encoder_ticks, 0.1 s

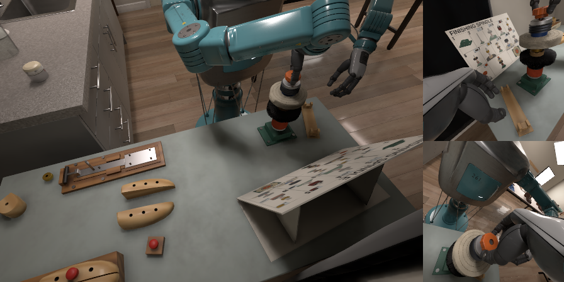R joints 106 16 -74 69 126 -104 -79, 482 -50 264, 0 0 -100, -80 60 1, 24, tips 15 20 124, 15 74 125, 7 44 74. L joints 102 66 -99 119 89 -37 35, 481 161 131, -20 -41 -89, -90 44 0, 33, tips 15 -23 124, 23 -71 125, 7 -71 125. Torso joints 210. Base. Camera 865 -467 661, -56 22 -80, 43 90 -5
3259,2228,1210,2831,3481,863,1146,24,15,20,124,15,74,125,7,44,74,3208,2798,916,3405,3058,1631,2446,33,15,-23,124,23,-71,125,7,-71,125,210,0,0,2048

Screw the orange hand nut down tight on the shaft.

3256,2251,1212,2864,3476,899,1199,7,16,33,121,17,59,122,7,44,71,3209,2797,916,3406,3057,1630,2448,34,16,-24,124,23,-71,125,7,-72,125,210,0,0,2048
